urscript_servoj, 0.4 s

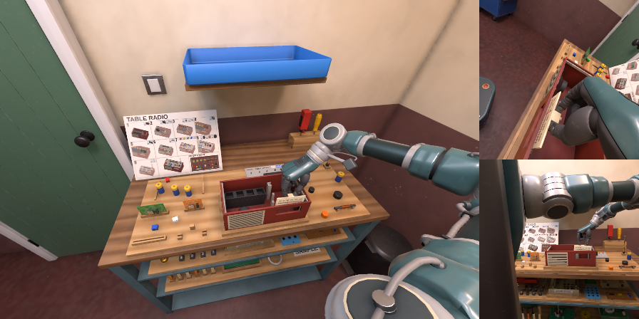R joints 53 97 -66 99 136 -70 -76, 365 -386 161, -11 14 -99, 37 93 9, 5, tips 16 34 124, 16 62 125, 7 45 63, -10 43 56, -22 42 51. Torso joints 719. Base. Head -31 40. Camera 125 -49 630, 66 -39 -64, -51 -86 0
servoj([0.9308, 1.6855, -1.1606, 1.7248, 2.3735, -1.2290, -1.3309])
rq_move(243)
set_thumb([0.016, 0.034, 0.124])
set_index([0.016, 0.062, 0.125])
set_middle([0.007, 0.045, 0.063])
set_ring([-0.010, 0.043, 0.056])
set_little([-0.022, 0.042, 0.051])
set_torso([0.719])
set_base([0.000, 0.000, 0.0000])
set_head([-0.5325, 0.6943])

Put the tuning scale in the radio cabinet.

servoj([0.9218, 1.6847, -1.1700, 1.7226, 2.3669, -1.2159, -1.3426])
rq_move(255)
set_thumb([0.017, 0.045, 0.121])
set_index([0.017, 0.052, 0.122])
set_ring([-0.010, 0.043, 0.055])
set_little([-0.021, 0.042, 0.051])
